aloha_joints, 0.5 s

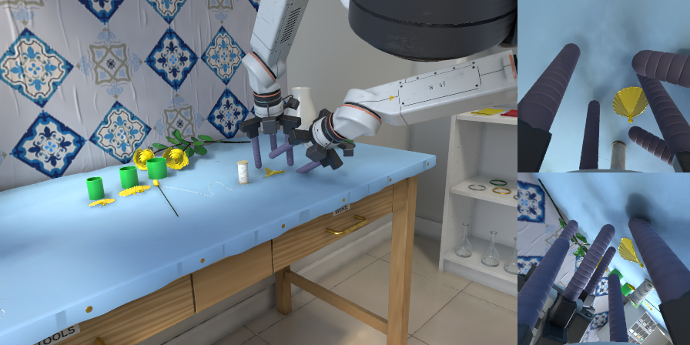R joints 78 -12 78 53 30 29 -55, 746 352 41, 61 62 -50, -16 -53 -84, 79. L joints 118 6 -16 70 40 -40 -52, 783 389 27, 30 -4 -95, -46 -88 -11, 76. Torso joints 630. Camera -225 339 296, 95 9 -29, 7 -100 -5
[2.059, 0.100, -0.271, 1.222, 0.703, -0.701, -0.906, 0.65, 1.362, -0.211, 1.354, 0.923, 0.527, 0.501, -0.961, 0.68, 0.630]

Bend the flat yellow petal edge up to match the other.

[2.057, 0.103, -0.267, 1.224, 0.705, -0.692, -0.912, 0.66, 1.362, -0.215, 1.354, 0.918, 0.526, 0.500, -0.960, 0.68, 0.630]
